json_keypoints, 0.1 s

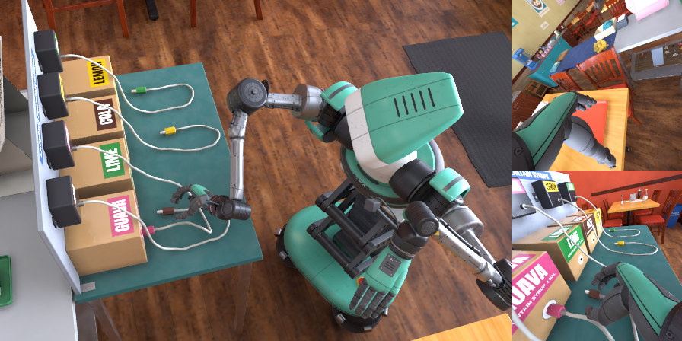R 644 -280 89, 64 -33 -69, -45 -89 1, 39, tips 16 19 125, 24 74 125, 6 73 125, -10 41 66, -22 40 59. L 488 270 320, 0 0 -100, -97 -24 0, 96, tips 15 12 123, 21 -106 124, 4 -106 125, -13 -107 122, -28 -104 102. Base. Camera 1030 405 1457, -40 -39 -83, -77 64 6
{"right": {"points": [567.8, -239.8, 172.6, 657.6, -253.6, 88.8, 630.9, -306.3, 89.7], "thumb": [15.5, 19.5, 124.6], "index": [23.8, 73.8, 125.0], "middle": [6.4, 73.4, 125.0], "ring": [-10.0, 40.6, 65.7], "little": [-21.9, 39.9, 58.5]}, "left": {"points": [487.9, 270.1, 440.3, 431.6, 255.5, 320.4, 544.1, 283.7, 320.2], "thumb": [15.1, 12.0, 123.1], "index": [21.1, -105.7, 124.2], "middle": [4.0, -106.2, 125.3], "ring": [-12.5, -106.9, 121.6], "little": [-28.1, -104.4, 102.2]}, "base": [0.0, 0.0, 0.000]}

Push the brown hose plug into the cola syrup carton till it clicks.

{"right": {"points": [539.4, -245.9, 158.5, 626.7, -264.1, 73.0, 597.3, -315.3, 74.3], "thumb": [15.4, 19.6, 124.6], "index": [24.0, 74.6, 125.5], "middle": [6.4, 73.2, 125.1], "ring": [-10.1, 40.7, 65.2], "little": [-20.9, 38.9, 59.5]}, "left": {"points": [487.8, 270.1, 440.3, 431.7, 255.5, 320.3, 544.2, 283.7, 320.3]}}
